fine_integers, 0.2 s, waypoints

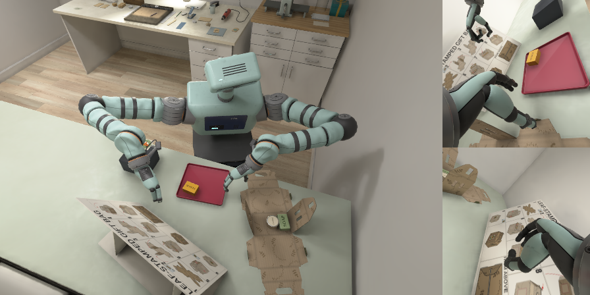R 539 -259 168, 22 10 -97, 88 40 25, 11, tips 14 23 91, 14 56 91, 6 37 62. L 455 11 86, 2 -3 -100, -37 93 -3, 73, tips 12 3 105, 18 -82 105, 3 -82 106. Base. Camera 941 -102 872, -65 7 -76, 8 100 2
53905,-25902,16814,16216,25130,3130,1110,1410,2279,9077,1435,5614,9143,558,3684,6223,45497,1147,8645,-5836,30740,-454,7274,1237,348,10458,1787,-8182,10533,295,-8191,10555,0,0,0

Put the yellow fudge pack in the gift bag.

53901,-25898,16786,16083,25218,3084,1133,1401,2291,9078,1452,5610,9186,559,3685,6235,44041,-4273,8882,-1498,31323,-628,7314,1248,334,10447,1782,-8107,10525,297,-8213,10555,64,34,12
